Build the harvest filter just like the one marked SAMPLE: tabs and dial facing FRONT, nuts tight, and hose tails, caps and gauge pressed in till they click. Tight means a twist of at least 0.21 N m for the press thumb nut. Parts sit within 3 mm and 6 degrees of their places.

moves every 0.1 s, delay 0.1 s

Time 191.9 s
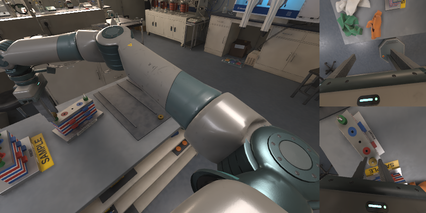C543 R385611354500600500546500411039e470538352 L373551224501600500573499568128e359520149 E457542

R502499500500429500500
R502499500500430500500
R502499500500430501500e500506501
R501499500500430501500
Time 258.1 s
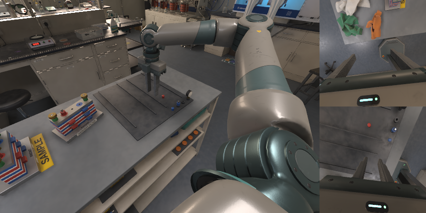C543 R496610394499600500575501433038e580537369 L373551224501600500573499568128e358521149 E457542

R566524519500504499500
R562527518500504499500
R557530516500504500500
R546530512500504500500
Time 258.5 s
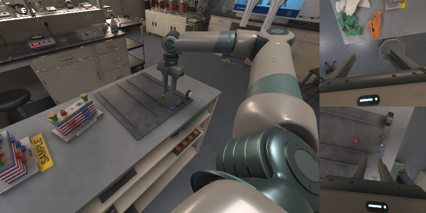C543 R516618400500600500572500430038e595545363 L373550224501600500573499568128e358521149 E457542

R533528508501504500500
R518520504501503499500
R509512501
hold
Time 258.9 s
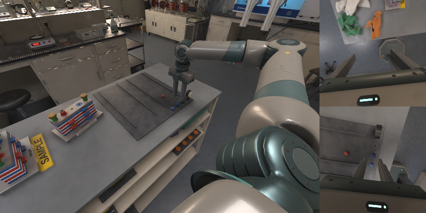C543 R526626403500600500569500427038e600549360 L373550224501600500573500568128e358520149 E457542

hold
hold
hold
hold
R499498499
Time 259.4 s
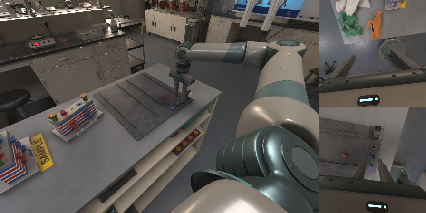C543 R527627403500600500568500427038e600549360 L373550224501600500573500568128e358520149 E457542

hold
hold
R499499499
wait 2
R500505499
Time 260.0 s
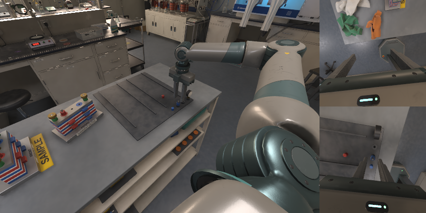C543 R526627403500600500569500427038e599549360 L373550224501600500573500568128e358520149 E457542

R501512499
R501519498
R501522498
R501521499
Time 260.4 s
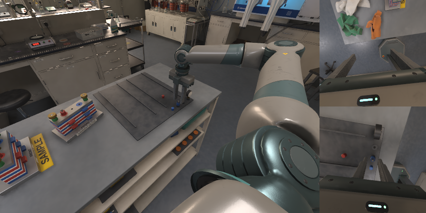C543 R526632403500600500569500427038e599550361 L373550224501600500573500568128e358520149 E457542

R501518499e496498502
R500511499e497498502
R500505499
hold
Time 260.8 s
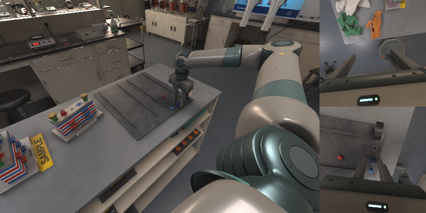C543 R526637402500600500569500427038e598550361 L373550224501600500573500568128e358520149 E457542

R501500499500500500470
R501499499
hold
hold
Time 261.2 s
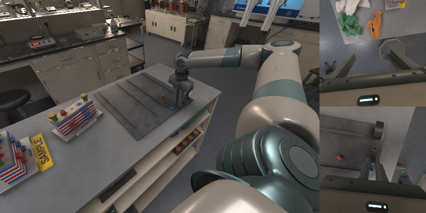C543 R527637402500600500569500427018e598550361 L373550224501600500573500568128e358520149 E457542

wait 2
R500491499
R499482499
R494470498500499501500
R486463496500497501500
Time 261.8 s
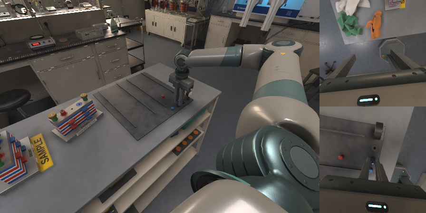C543 R526633402500600500569500427018e599549361 L373550224501600500573500568128e358520149 E457542

R471460493500496500500
R455461490500495499500
R442465488500495499500e457475522
R436470487500496500500e449473523
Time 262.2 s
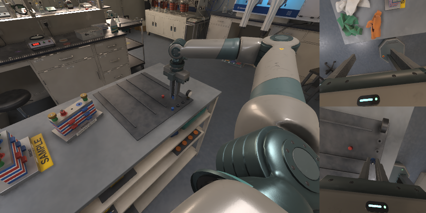C543 R514621400500600501572500431018e591544365 L373550224501600500573500568128e358520149 E457542

R433474486500496500500e445473522
R433477485500497501500e442476520
R432479485500496501500e439478518
R431481484e438480515
